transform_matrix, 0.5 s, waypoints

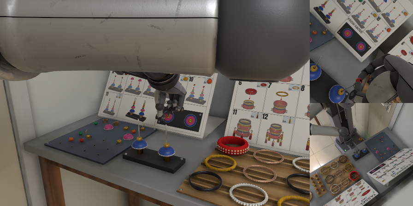R 442 -215 918, 2 14 -99, 99 -13 0, 2, tips 15 28 90, 15 48 91, 6 37 56, -8 35 50. Base. Camera -114 -461 1143, 86 42 -29, 43 -90 -3
matrix: 0.128 0.992 0.017 0.442 0.982 -0.129 0.139 -0.215 0.140 -0.001 -0.990 0.918; gripper: 0.002; thumb: 0.015 0.028 0.090; index: 0.015 0.048 0.091; middle: 0.006 0.037 0.056; ring: -0.008 0.035 0.050
base: 0.000 0.000 0.000

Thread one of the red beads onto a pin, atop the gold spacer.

matrix: 0.129 0.991 0.015 0.442 0.982 -0.130 0.137 -0.218 0.138 -0.003 -0.990 0.911; gripper: 0.000; thumb: 0.015 0.031 0.089; index: 0.015 0.045 0.090; ring: -0.008 0.034 0.050
